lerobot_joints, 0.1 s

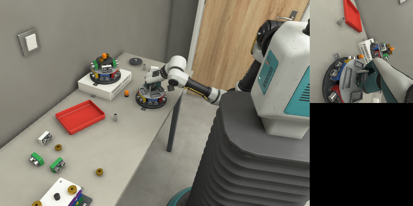R joints 1 9 114 -12 -75 -9, 435 -342 73, 2 -42 -91, 100 5 0, 2, tips 15 36 124, 16 62 125, 7 45 63, -10 42 56, -22 41 51. Torso joints 378. Base. Camera 350 602 737, 5 -78 -63, -99 -13 7
{"j1.pos": 1.0, "j2.pos": 8.8, "j3.pos": 114.2, "j4.pos": -11.9, "j5.pos": -75.4, "j6.pos": -9.2, "grip.pos": 2, "thumb_x.pos": 15.1, "thumb_y.pos": 36.2, "thumb_z.pos": 124.3, "index_x.pos": 15.5, "index_y.pos": 61.9, "index_z.pos": 125.0, "middle_x.pos": 6.9, "middle_y.pos": 44.6, "middle_z.pos": 62.5, "ring_x.pos": -10.1, "ring_y.pos": 42.3, "ring_z.pos": 56.2, "little_x.pos": -21.7, "little_y.pos": 41.4, "little_z.pos": 50.9, "t1.pos": 377.8, "forward.pos": 0.0, "left.pos": 0.0, "turn_left.pos": 0.0}

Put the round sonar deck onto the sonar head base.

{"j1.pos": 1.0, "j2.pos": 8.8, "j3.pos": 114.2, "j4.pos": -11.8, "j5.pos": -75.4, "j6.pos": -9.2, "grip.pos": 1, "thumb_x.pos": 15.1, "thumb_y.pos": 35.6, "thumb_z.pos": 124.3, "index_x.pos": 15.6, "index_y.pos": 62.5, "index_z.pos": 125.1, "middle_x.pos": 6.9, "middle_y.pos": 44.6, "middle_z.pos": 62.5, "ring_x.pos": -10.6, "ring_y.pos": 41.8, "ring_z.pos": 56.7, "little_x.pos": -21.0, "little_y.pos": 40.6, "little_z.pos": 51.6, "t1.pos": 377.8, "forward.pos": -0.1, "left.pos": -0.1, "turn_left.pos": 0.0}
